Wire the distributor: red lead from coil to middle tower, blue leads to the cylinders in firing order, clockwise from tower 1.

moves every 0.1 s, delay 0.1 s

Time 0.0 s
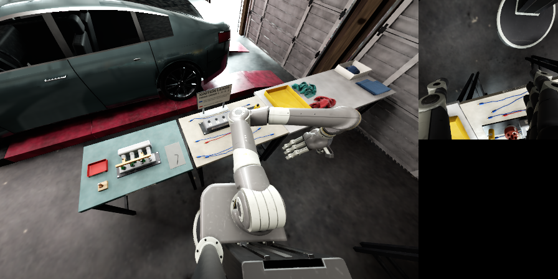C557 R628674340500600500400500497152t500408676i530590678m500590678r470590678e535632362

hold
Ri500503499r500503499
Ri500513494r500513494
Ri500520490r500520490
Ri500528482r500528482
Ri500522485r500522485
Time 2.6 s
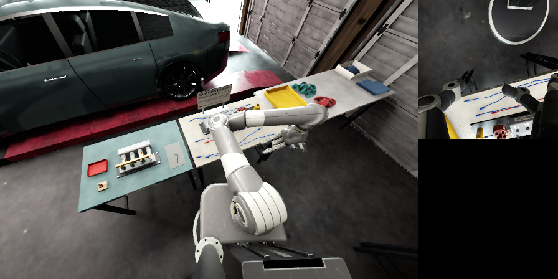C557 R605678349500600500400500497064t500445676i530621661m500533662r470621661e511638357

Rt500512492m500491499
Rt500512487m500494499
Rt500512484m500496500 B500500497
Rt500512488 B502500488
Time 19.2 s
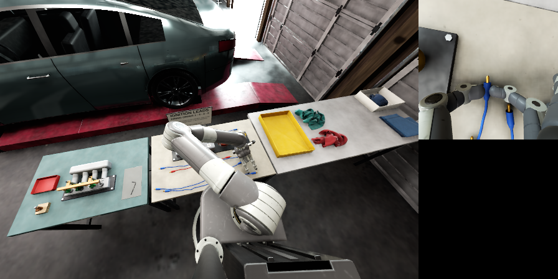C557 R564740366532595506533495406006t500482656i530623657m500512659r470625657e465620331

Rr500501500
hold
hold
hold
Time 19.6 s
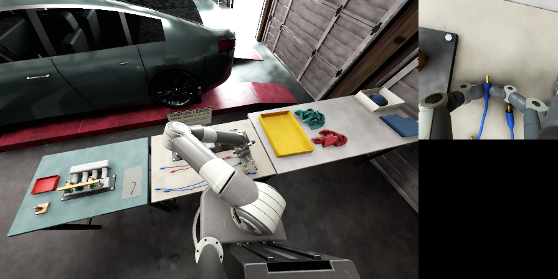C557 R564740366532595506533495406006t500482656i530626656m500512659r470625657e465620331

R500498500
R500492500
R499483500501501501500e499488498
R497476500503503504500e501479500
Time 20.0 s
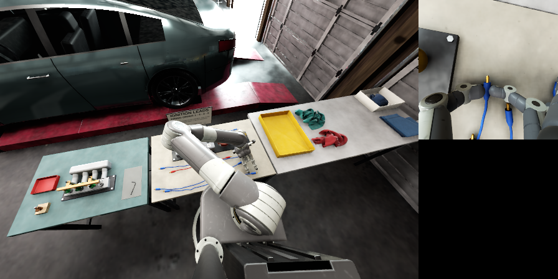C557 R563736366531595506533496406005t500482657i530626656m500511660r470624657e465617330

R493472501505505509500e507467505
R490470502508508514500
R488468501509510518500
R487467501510510521500
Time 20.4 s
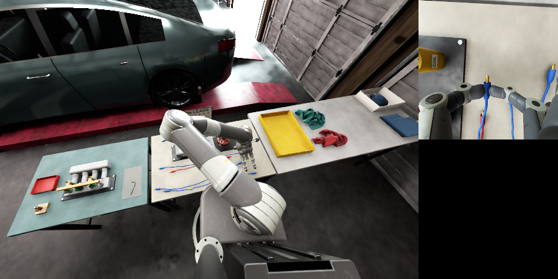C557 R559723367514598514521511403005t500482657i530626656m500511660r470624657e470600334

R486468503509509522500
R484470505508508523500
R481474510508507524500
R478478514507507525500e545470514
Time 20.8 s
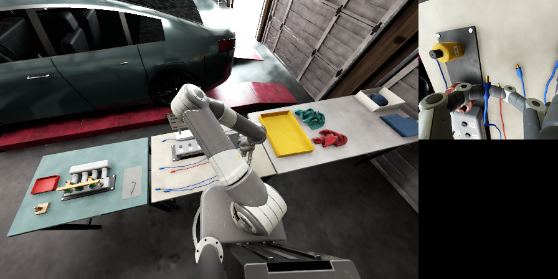C557 R551710370484595528502528404005t500482657i530626656m500511660r470624657e488579340

R476482519506506525500
R474486522505506525500
R474487523504505526500
R474487523504505526500
